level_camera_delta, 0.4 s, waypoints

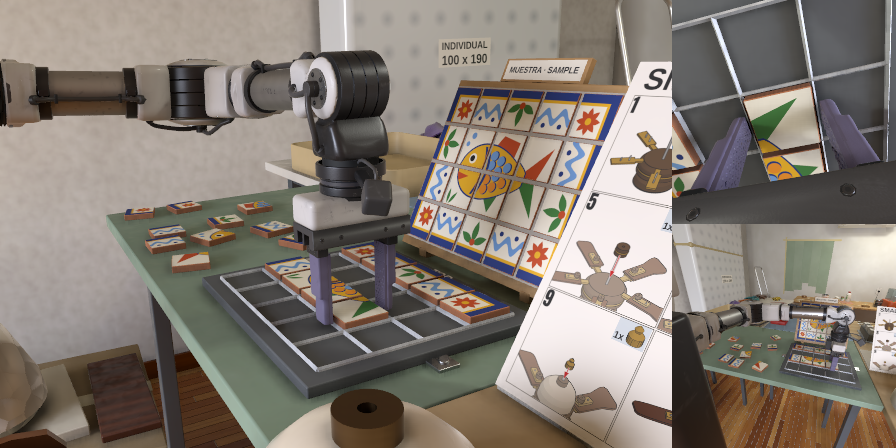R 9 256 617, -1 100 0, -89 -1 -46, 60. Base. Camera 285, -1 26 96, 100 4 0

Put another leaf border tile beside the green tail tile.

R497474514500507500500 B500500500
